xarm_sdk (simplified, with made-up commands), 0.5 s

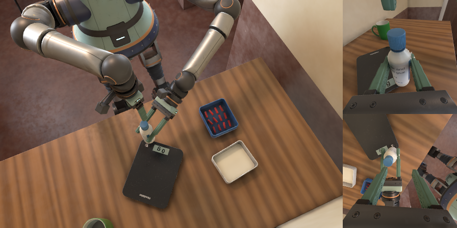R 517 -43 231, 1 1 -100, -94 -34 -1, 58. L 559 -54 119, 40 -85 -34, -91 -42 0, 41. Camera 860 -26 937, -38 10 -92, 39 92 -6
right.set_servo_cartesian([516.7, -43.5, 231.1, -179.4, 0.1, -69.9])
right.set_gripper_position(611)
left.set_servo_cartesian([558.7, -54.0, 119.0, -179.7, -70.1, -65.1])
left.set_gripper_position(430)

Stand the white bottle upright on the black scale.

right.set_servo_cartesian([456.3, -68.0, 259.2, -179.8, 0.4, -69.9])
right.set_gripper_position(850)
left.set_servo_cartesian([658.4, -85.9, 114.0, -180.0, -70.0, -54.3])
left.set_gripper_position(373)
